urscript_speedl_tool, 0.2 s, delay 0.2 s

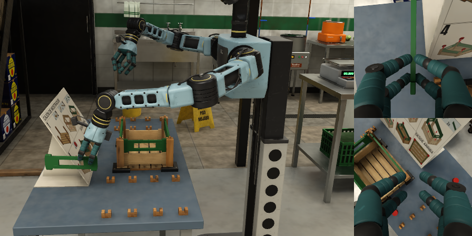R -242 328 1725, -27 87 -41, -83 0 56, 20, tips 19 -18 131, 19 18 131, -19 18 131, -19 -18 131. L -294 536 1213, -37 93 0, 0 0 100, 1, tips 19 9 128, 19 -8 129, -19 -8 129, -19 9 129. Base. Camera 665, 1 30 95, 100 -2 0

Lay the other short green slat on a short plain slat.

speedl(in_tool([0.003, 0.008, 0.007, 0.00, 0.00, 0.00]), a=5) # right
rq_move(208) # right
set_thumb([0.000, 0.000, 0.000]) # right
set_index([0.000, 0.000, 0.000]) # right
set_middle([0.000, 0.000, 0.000]) # right
set_ring([0.000, 0.000, 0.000]) # right
speedl(in_tool([0.004, 0.000, 0.007, 0.00, 0.00, 0.00]), a=5) # left
rq_move(255) # left
set_thumb([0.000, 0.000, 0.000]) # left
set_index([0.000, 0.000, 0.000]) # left
set_middle([0.000, 0.000, 0.000]) # left
set_ring([0.000, 0.000, 0.000]) # left
set_base([-0.008, 0.000, 0.00])
